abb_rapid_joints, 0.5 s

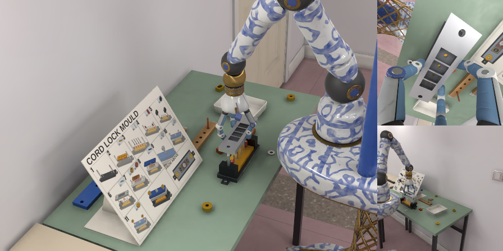R joints -46 24 -39 134 29 32 -16, 371 64 127, -3 0 -100, 100 1 -3, 70, tips 0 -41 149, 35 24 147, -37 25 147. Torso joints 583. Base. Camera -243 1433 1209, 41 -71 -57, -88 -47 -5
MoveAbsJ [-46.1,23.7,-38.8,133.8,28.9,32.2,-16.5], vmax, fine, tool0;
g_MoveTo 69.8;
Set_thumb [0.0,-41.4,149.4];
Set_index [35.3,24.5,146.8];
Set_middle [-36.7,24.9,146.8];
Set_torso [583.2];
Set_base [0.0,0.0,0.0];

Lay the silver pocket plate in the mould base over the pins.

MoveAbsJ [-44.9,24.7,-37.6,133.9,30.2,31.3,-17.6], vmax, fine, tool0;
g_MoveTo 55.3;
Set_thumb [0.0,-19.0,144.6];
Set_index [25.8,10.5,143.9];
Set_middle [-28.2,9.7,143.8];
